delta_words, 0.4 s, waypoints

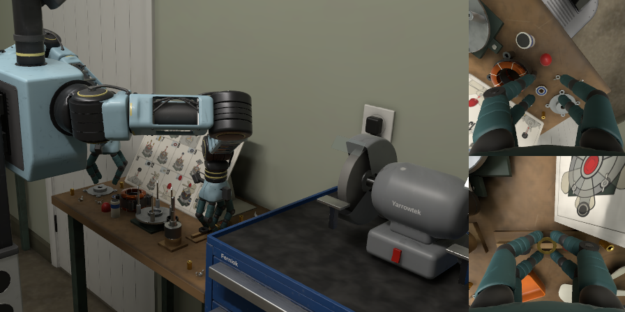R -30 684 1430, 0 100 1, 72 0 69, 10, tips 19 -13 131, 19 13 131, -19 13 131, -19 -13 131. L -350 614 1578, 0 100 0, -100 0 3, 38, tips 19 27 131, 19 -27 131, -19 -27 131, -19 27 131. Base. Camera 705, 1 32 95, 100 -3 0

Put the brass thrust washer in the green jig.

R left 24 up 102 away 5 ccw 7 close 1t500500500i500499499m500499499r500502499 L right 0 close 1t500500499i500500499m500500499r500500499 B500500500
